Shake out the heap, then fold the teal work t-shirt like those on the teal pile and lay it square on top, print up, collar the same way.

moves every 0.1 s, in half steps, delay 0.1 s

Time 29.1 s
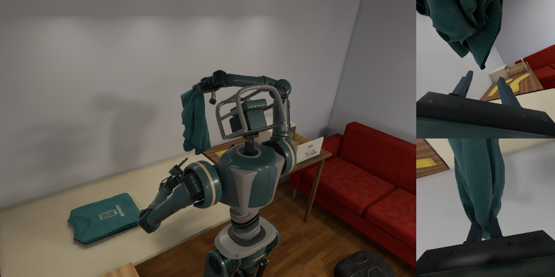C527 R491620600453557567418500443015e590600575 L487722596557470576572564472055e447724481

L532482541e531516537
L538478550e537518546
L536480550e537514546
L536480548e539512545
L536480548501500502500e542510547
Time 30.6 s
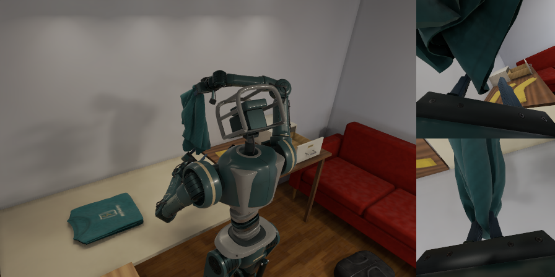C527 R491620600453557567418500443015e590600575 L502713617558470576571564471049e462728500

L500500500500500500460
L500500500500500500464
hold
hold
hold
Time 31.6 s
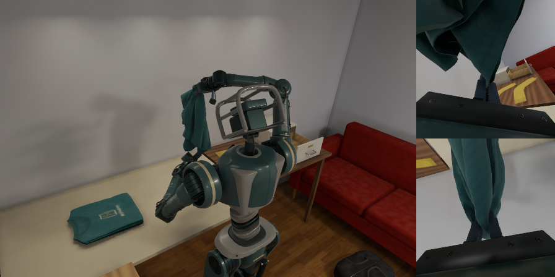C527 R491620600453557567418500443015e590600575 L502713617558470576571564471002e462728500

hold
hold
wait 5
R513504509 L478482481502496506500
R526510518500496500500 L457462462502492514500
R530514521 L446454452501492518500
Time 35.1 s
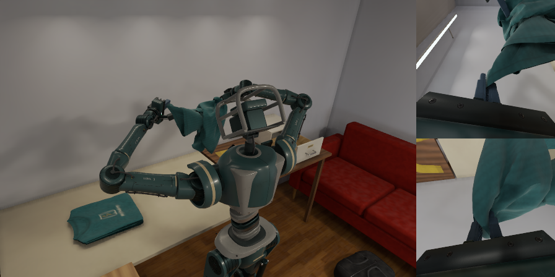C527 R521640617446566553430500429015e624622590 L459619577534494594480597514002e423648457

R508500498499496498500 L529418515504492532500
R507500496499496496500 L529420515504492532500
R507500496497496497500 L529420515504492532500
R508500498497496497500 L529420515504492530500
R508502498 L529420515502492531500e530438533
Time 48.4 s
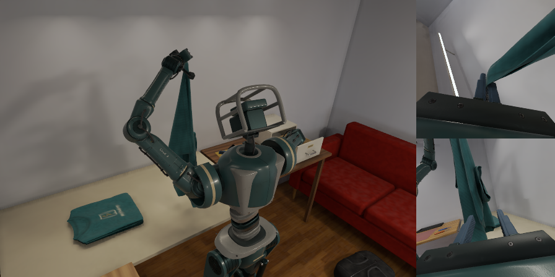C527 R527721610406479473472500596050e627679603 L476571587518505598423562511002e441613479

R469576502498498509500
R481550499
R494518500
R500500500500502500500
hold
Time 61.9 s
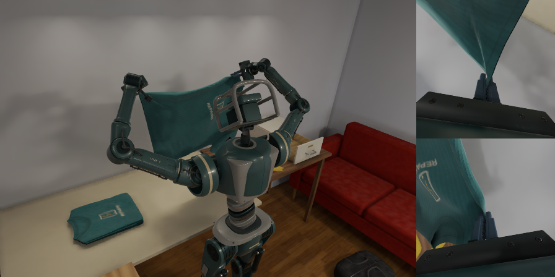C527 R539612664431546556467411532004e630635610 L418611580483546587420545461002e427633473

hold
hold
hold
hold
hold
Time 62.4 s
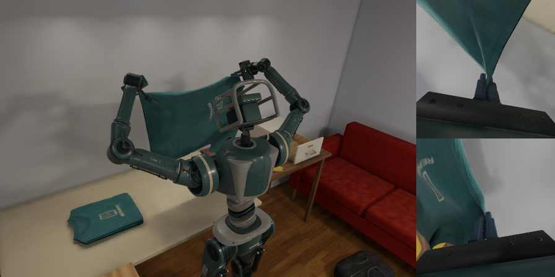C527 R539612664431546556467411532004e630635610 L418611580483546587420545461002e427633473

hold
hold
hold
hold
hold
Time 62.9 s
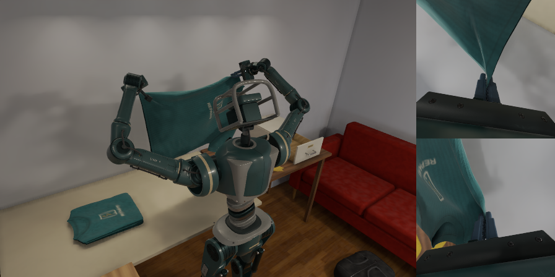C527 R539612664431546556467411532004e630635610 L418611580483546587420545461002e427633473

hold
hold
hold
hold
hold
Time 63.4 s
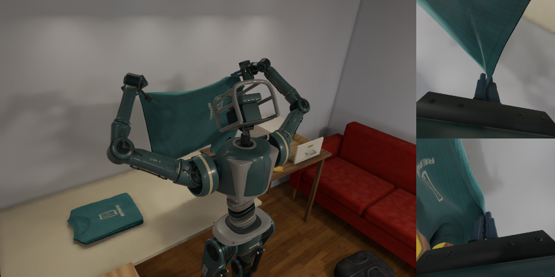C527 R539612664431546556467411532004e630635610 L418611580483546587420545461002e427633473

hold
hold
hold
hold
hold
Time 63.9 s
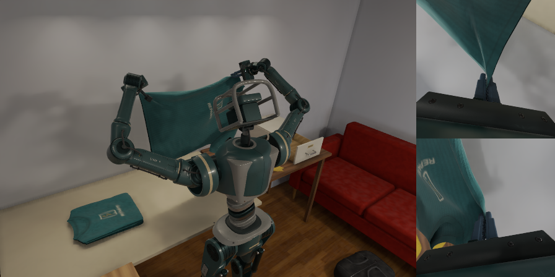C527 R539612664431546556467411532004e630635610 L418611580483546587420545461002e427633473

hold
hold
hold
hold
hold
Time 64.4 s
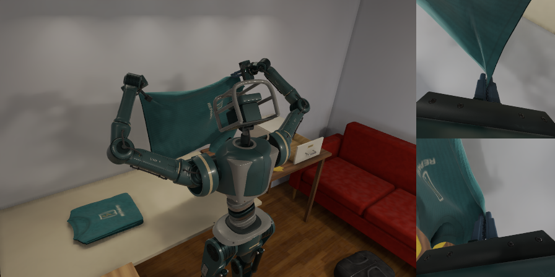C527 R539612664431546556467411532004e630635610 L418611580483546587420545461002e427633473

hold
hold
hold
hold
hold
R478514527503506503500 L476510525502496508500
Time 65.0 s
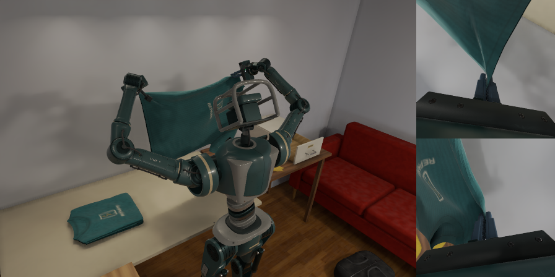C527 R539612664431546556467411532004e630635610 L418611580483546587420545461002e427633473

R458528553506510507500 L453520548506494513500
R445536566508512508500 L438528562507492517500
R447534566510512508500 L438528562507490517500
R450532561510514508500 L443524559507490517500
R450532561508514508500e463494516 L443522557507492517500e496500532
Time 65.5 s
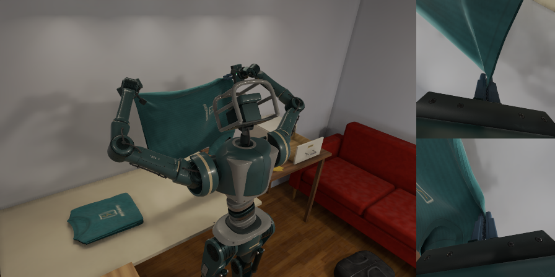C527 R527620679434537565475407528004e623635615 L404618594471538588417536457002e425634481

R449534563508514508500 L441524557507492519500
R451532563508512508500 L441524557509492516500
R455532562508508508500 L447526558507492512500
R458530561510504506500 L454528560509494510500
R461532562510502506500 L458530559508494508500
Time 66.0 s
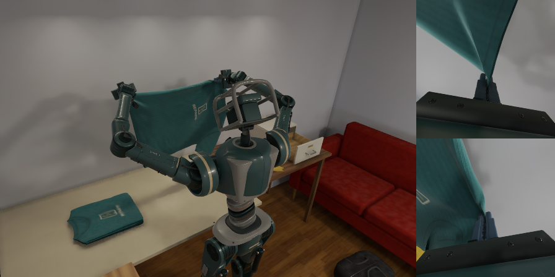C527 R514629695438529573484404524004e611635620 L390625610462528588416528454002e424636492

R461530562510500506500 L458530559508494506500
R460530560508500506500 L458528559508494506500
R460530560508500506500 L458528559508494506500
R460530560510500506500e438516515 L458528559508494506500
R460532560510502506500 L456528559508494506500
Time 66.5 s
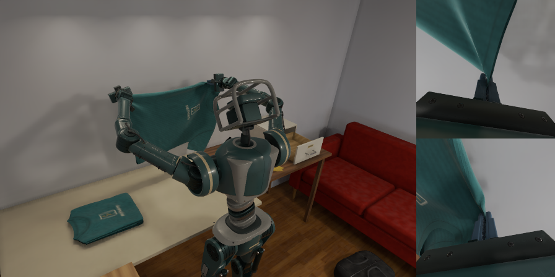C527 R503638711436520574488402517004e596640625 L379633626456520588416527452002e425640508

R460530560510502506500 L456528559508494506500
R463534555508500506500 L461532554506494507500
R482548532 L479548529
R501564504500502500500 L498564501500498500500e491512490
R513572488498502499500 L507572481497498497500
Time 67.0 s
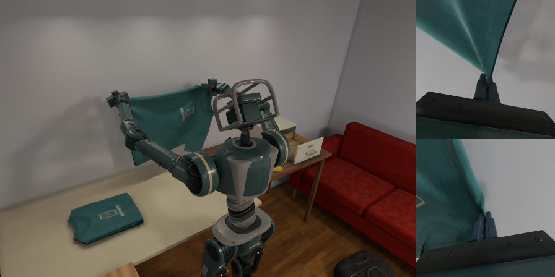C527 R496650721436515575491401512004e585648627 L372645636452515587417525450002e428646519

R516572481495500497500 L513574478495500495500
R523572469492500494500 L522574467490500494500
R533568454489500490500 L535568451488502493500
R540562442487500489500 L542560439487502491500
R542562439485500490500 L543562437487502489500
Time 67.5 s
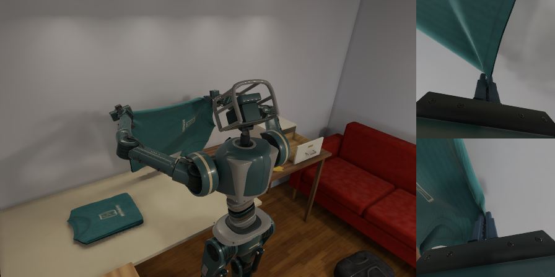C527 R503668711437525574486403520004e599655628 L379663625454524585418526449002e422651505

R540566442485500490500e561508490 L542566439484504488500
R541568443485500490500e555508489 L540566440484504488500
R540564442485500490500e551510488 L542564439485502490500
R542566441485500490500e548512487 L544564439485502490500
R540564442487500489500e544510486 L542564439485504490500
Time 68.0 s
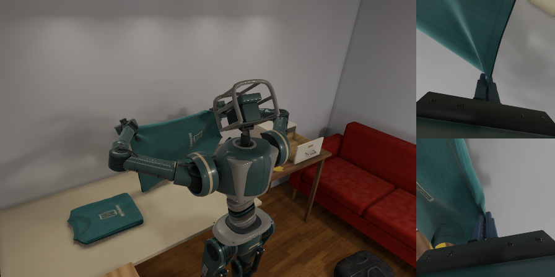C527 R514685696440539569478408533004e614658625 L390680609459539582420528447002e419654489

R542566441486500487500 L542566439485504490500
R542564439484500488500 L543566437485502490500
R544566439482500488500 L543564437484502488500
R544566439482500488500 L545564436484502488500
R544564439484500488500 L545566436484502488500
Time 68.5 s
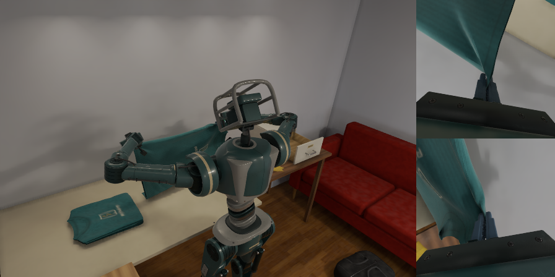C527 R525701680444554563469416545004e626661620 L402697593466553577421529445002e419659475

R543564437484500488500 L544566434484502488500
R543564437482500488500 L544566434484504488500
R544564439482500488500 L544566434484504488500
R544564439484500488500e528506480 L544566434484502488500
R543564437484500488500e528504480 L545564436484502488500
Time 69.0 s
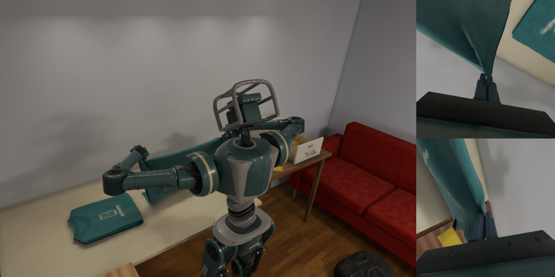C527 R536718663450568554461427556004e635665615 L414714575474566570423530443002e421664463

R543562437484500488500 L545564436484502488500
R544562439482500488500 L543562435482502488500
R544558439482500488500 L543560435482500488500
R544554439484500488500 L543558437484500488500
R543554437485500490500 L544558434484500488500
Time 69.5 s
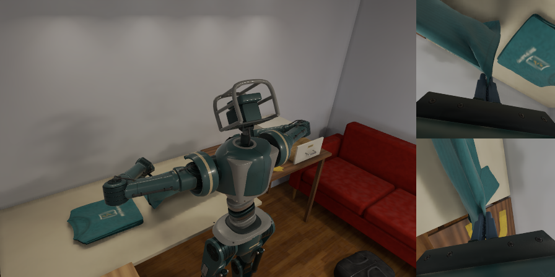C527 R548733647458579544454440566004e642667609 L426730558483578560426530439002e425667453

R543554437485500490500 L544556434483500490500
R544554439484500488500 L545556436483500490500
R544554439484500488500 L545558436485500490500
R544554439482500488500 L544558434484500488500
R545554436482500488500 L544556434482500488500
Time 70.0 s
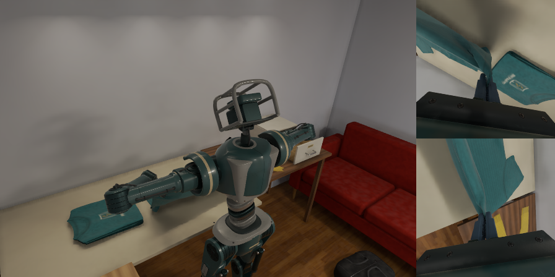C527 R559747630466589532449455573004e647669604 L438745541491587548429528435002e429669446

R544552439485500490500 L545556436483500490500
R540552442485500490500 L542556439485500490500
R537552445485500490500 L538554442485500490500
R537552446487500489500 L537554446485500490500
R538552448487500489500 L537554446485500492500
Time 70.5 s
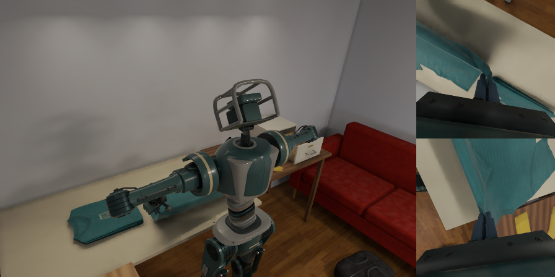C527 R570761615475595519446470578004e648671602 L449759525499594535432525432002e431669444

R538550448487500489500 L537554445487500491500
R537550446487500491500 L537552445487500491500
R537550446487500491500 L537554445485500490500
R536546451487500491500 L536550449487500491500
R523528469490500494500 L523530469492500494500
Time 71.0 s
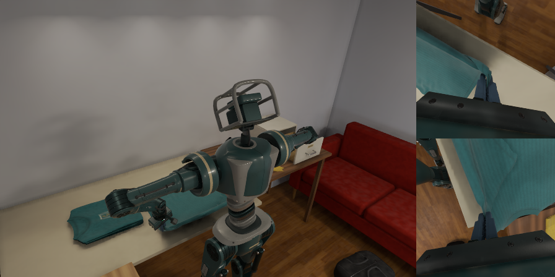C527 R580774601483598508444484581004e647673603 L459773511507597524434523429002e429671446

R509510487 L509510487
hold
R500500500
hold
hold
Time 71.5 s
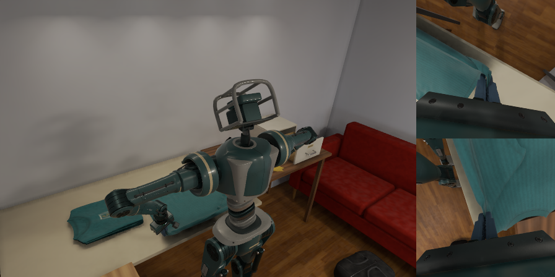C527 R581776599483598506444486581004e647673603 L460774509508597523434522428002e429671446

L498500501
R499500502 L497500503
hold
hold
hold
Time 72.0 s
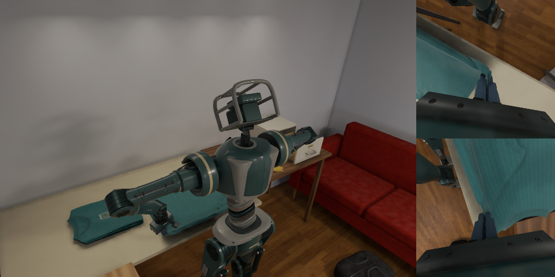C527 R581776599483598506444486581004e647673604 L459774510508597523434522428002e429671447

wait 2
R492486510499500498500 L494490510
R485474521 L487482520501502498500
R482468526 L482478526
R482470526 L482478526
R482468526 L482476526501500498500
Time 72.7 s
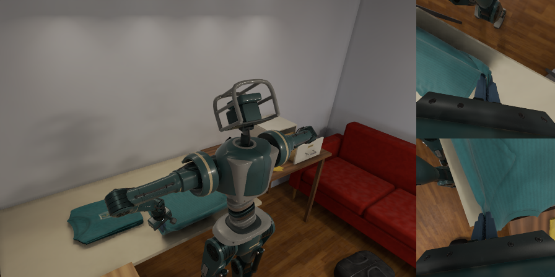C527 R577770604484599506443486581004e647672603 L456770514510597523433524429002e429671446

R482468526 L484476525
R482468526 L482478526501502498500
R480470526 L483478527501502498500
R479472530 L479480530503500497500
R476474533 L476484535503500497500
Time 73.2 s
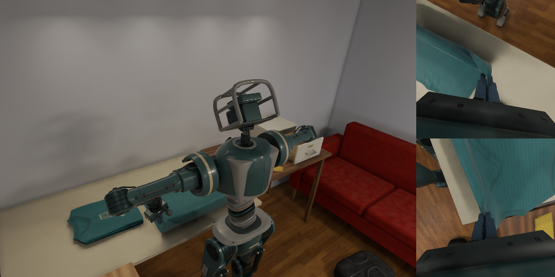C527 R572762611484599506444486581004e646671605 L451764522512596525434527430002e429670447

R476476535 L476486535
R474476536 L477486537501502498500
R476476535 L476486535503502495500
R474476536 L476488535
R474486540 L476496535503500497500
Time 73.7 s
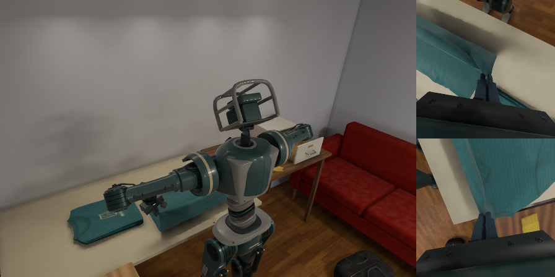C527 R566755621484599506444486581004e642671609 L445761531516595526434530431002e426671452

R470498541 L477506537505500495500
R470502543 L478512535505500495500
R473504538 L479512530503502495500e492514523
R490518515498500499500 L488518518501502496500e494514516
R508532492 L499526502500500494500e496512516
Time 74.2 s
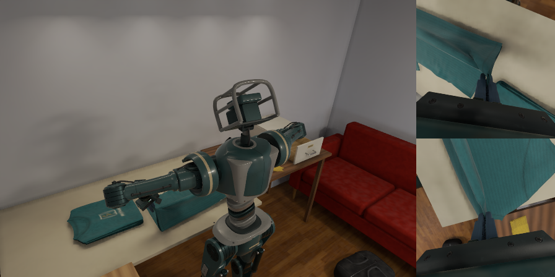C527 R559757630485599505443487581004e635672615 L440764539520594529435535433002e423673459

R517538477497500497500 L505528495500500494500
R518540474495500497500 L506528492498500494500
R516540475495500497500 L504530493498500494500
R519540476497500497500 L505530495498502494500
R519540476497500497500 L505530495498502494500
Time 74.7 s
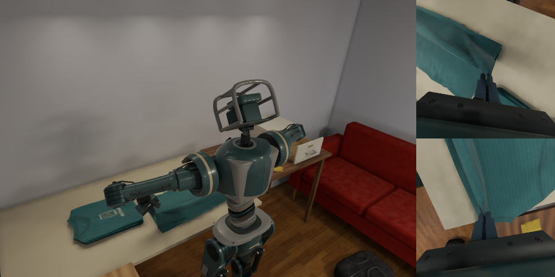C527 R564767624487599502443491582004e635675614 L441772538526593528436538433002e422676462

R518540474495500497500 L504530493498500494500
R521538471495500497500 L506528492498500494500
R524536467495500497500 L508528490498500494500
R526536464497500497500 L510528489498500494500
R525536462497500497500 L509528487498500494500
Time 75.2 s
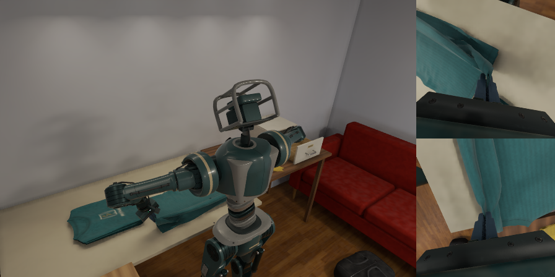C527 R569777616490599498443495582004e635678614 L443779535531591526438540432002e422679465

R526536464495500497500 L507528488500502494500
R526536464495500497500 L508528490500502494500
R528536464497500497500 L510528489498500494500
R524534467497500497500 L508526490498500494500
R515520479 L504516493
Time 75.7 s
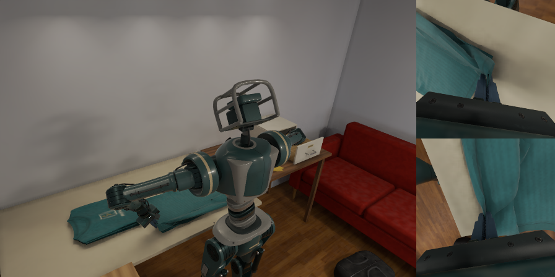C527 R576787606492600495443500582004e636681613 L445787532536590525440543433002e422682467

R506508492
hold
hold
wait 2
R502482499 L506480492
R504464499501500502500 L510460485501500502500
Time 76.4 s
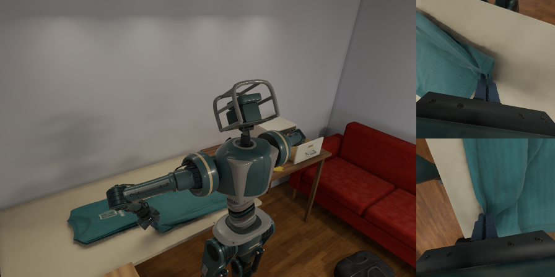C527 R577787605492600495443500582004e636681612 L446787532536590525440543433002e422682466

R504456499 L514452482499498504500
R504458499502502501500 L514452482499498504500
R504458499502502501500 L512452482501500504500
R506460498502500501500 L513456480501500504500
R511478493 L523476469498500507500
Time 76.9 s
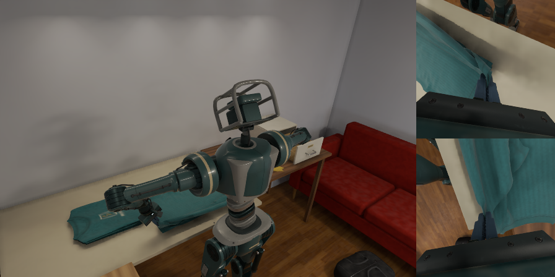C527 R578776605490599496444497583004e643675607 L449775527533591526439541432002e425675455

R513500488502500501500 L531496461496498509500
R515512486502500501500 L534506456494498510500
R517512485502500501500 L533508454494498510500
R517512485502500501500 L535508453495498512500
R519514485502500501500 L534510456495498512500
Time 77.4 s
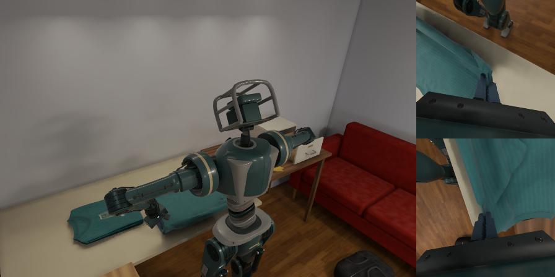C527 R581776602489599499443495582004e646675604 L457774517524594523437533430002e428673449

R519530485 L528522464496500509500
R521546484 L522538473495500505500
R520554482 L521546478495500505500
R519550485 L519542478
R512532491 L513526486499500502500
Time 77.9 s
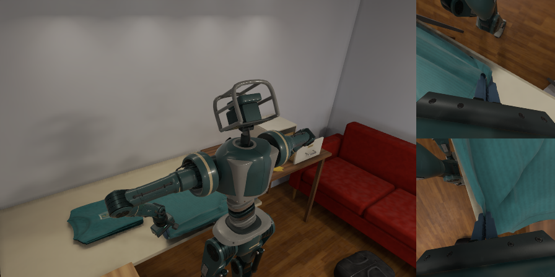C527 R586786597488599499443494582004e644678606 L464782508517597519435526429002e427677451

Le497506511
hold
hold
hold
hold
hold
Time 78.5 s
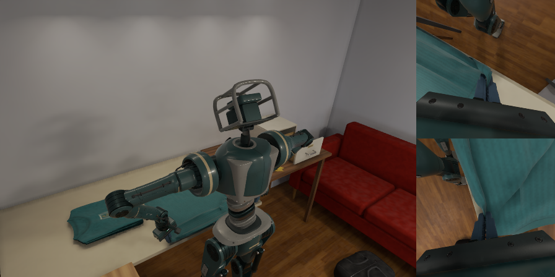C527 R587788596488599499443494582004e644679606 L465784507517597519435526429002e426677453

R504500499502500499529
R504496499
hold
hold
hold
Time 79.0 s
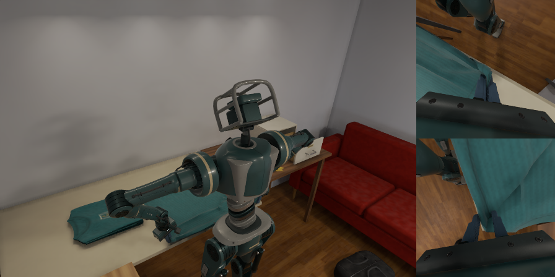C527 R587788596488599500443493582033e645679605 L465784507517597519435526429002e426677453

R498498501
hold
R499492502500500500507
R497460505
R491430506498502501507
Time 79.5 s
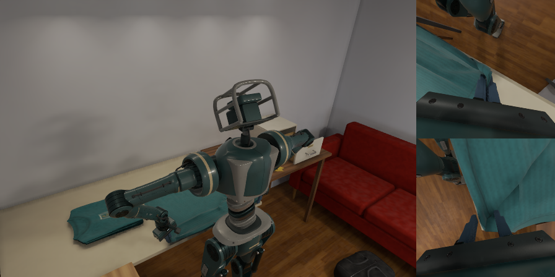C527 R587784597488599500443493582040e646677604 L465784507517597519435526429002e426677453

R473446509498514499500 L499500498
R456482512499526496500
R446504515498532494500e452526546
R445506517498534494500
R445504517499534496500
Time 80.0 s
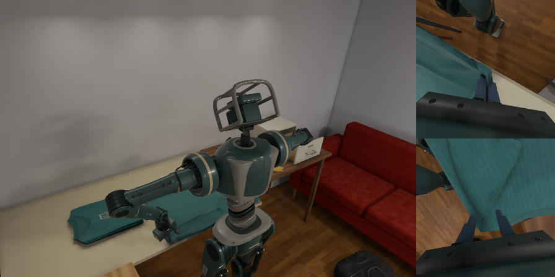C527 R576778600491600501462496593044e640678610 L465784507517597519435526429002e426677452

R447504512499532496500
R445504513499532496500
R446506515497532495500
R446506515497532495500
R446504515499534496500
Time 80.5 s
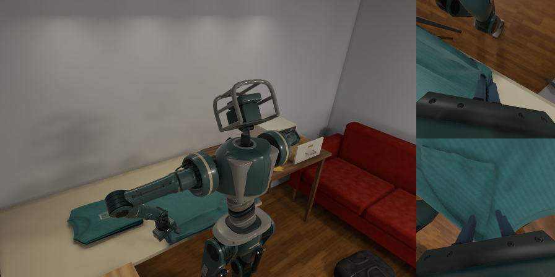C527 R562780604496600501491499600044e626685617 L465784507517597519435526429002e426677452

R445504513499534496500
R446504515499532496500
R446504515499532496500
R449504512499530496500
R469502506499520498500
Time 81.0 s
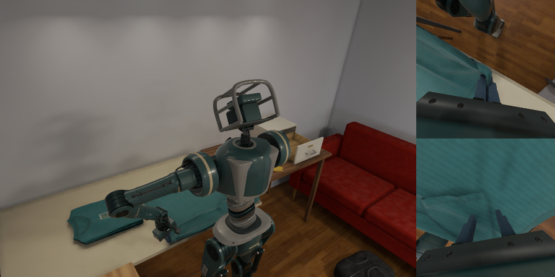C527 R548781607500600500521500598044e613691622 L465784507517597519435526429002e426677452

hold
R500500500
hold
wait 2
R497520495500498500500
R494538491e482514501
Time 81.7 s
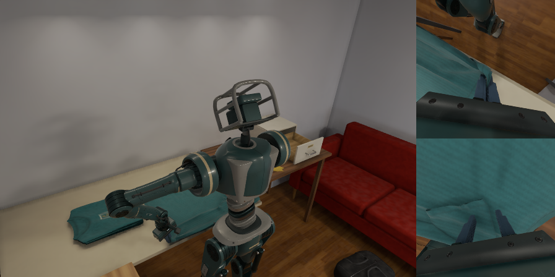C527 R546782608500600500525500597044e611693622 L465784507517597519435526429002e426677452

R496530493
R498510499
hold
hold
hold
